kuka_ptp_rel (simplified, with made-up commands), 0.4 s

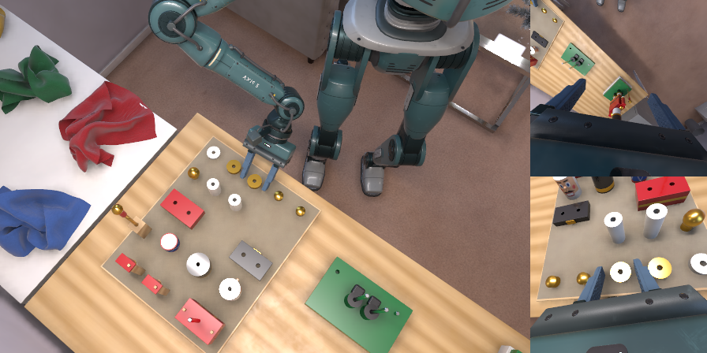R joints 43 62 -109 116 -12 -73 -55, 347 -330 791, 64 -30 -71, -43 -90 0, 52. L joints 138 24 -125 65 -47 99 -150, 513 205 1315, 0 0 -100, 0 100 0, 110. Torso joints 478. Base. Camera 685 -266 1767, -34 -4 -94, -10 99 0

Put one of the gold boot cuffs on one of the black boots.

R: PTP_REL {A1 -0.16, A2 -0.19, A3 -0.03, A4 -0.40, A5 -0.19, A6 0.17, A7 0.20}
R: GRIP(24.7)
